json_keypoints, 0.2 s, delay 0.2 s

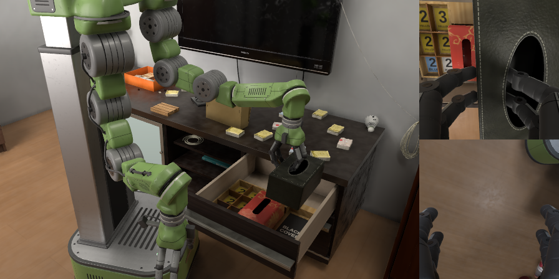R 318 -415 544, 0 0 -100, 0 100 0, 126, tips 18 -74 147, 18 74 147, -18 74 147, -18 -74 147. L 566 29 611, 0 0 -100, 92 -38 0, 30, tips 19 23 146, 18 -22 146, -18 -22 146, -18 22 145. Base. Camera 564 -1054 1271, -21 86 -47, 97 24 0
{"right": {"points": [318.5, -415.7, 664.5, 318.3, -488.5, 544.3, 318.3, -342.4, 544.6], "thumb": [18.4, -73.8, 146.7], "index": [18.4, 73.7, 146.7], "middle": [-18.4, 73.7, 146.7], "ring": [-18.4, -73.7, 146.7]}, "left": {"points": [566.8, 29.2, 731.2, 589.5, 19.8, 611.2, 543.4, 38.9, 611.3], "thumb": [18.6, 23.4, 145.9], "index": [18.4, -22.4, 145.7], "middle": [-18.4, -21.5, 145.7], "ring": [-18.4, 21.7, 145.0]}, "base": [0.0, 0.0, 0.000]}

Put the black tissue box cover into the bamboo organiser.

{"right": {"points": [318.9, -415.6, 664.4, 318.7, -488.4, 544.3, 318.7, -342.3, 544.5]}, "left": {"points": [567.9, 29.8, 694.5, 584.2, 23.0, 574.6, 552.0, 36.4, 574.5], "thumb": [18.6, 20.6, 145.1], "index": [18.4, -18.3, 144.7], "middle": [-18.4, -18.4, 144.9], "ring": [-18.4, 18.5, 144.9]}, "base": [-0.1, -0.1, 0.000]}
